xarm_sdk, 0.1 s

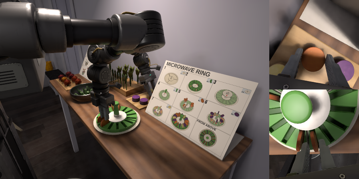R 330 -64 70, 0 2 -100, 40 -91 -2, 20. L 662 61 58, 18 -36 -92, -88 -47 2, 46. Base. Camera 206 -695 497, 37 83 -43, 91 -42 -4
right.set_servo_cartesian([329.6, -64.0, 70.4, -179.0, -0.4, 23.8])
right.set_gripper_position(154)
left.set_servo_cartesian([661.5, 61.2, 58.4, 179.0, -23.4, -61.3])
left.set_gripper_position(352)
base.move(0.0, 0.0, 0.0)

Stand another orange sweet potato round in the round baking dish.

right.set_servo_cartesian([348.7, -67.2, 100.8, -174.6, -2.4, 20.5])
left.set_servo_cartesian([643.6, 50.3, 86.8, 176.3, -28.1, -65.2])
left.set_gripper_position(340)
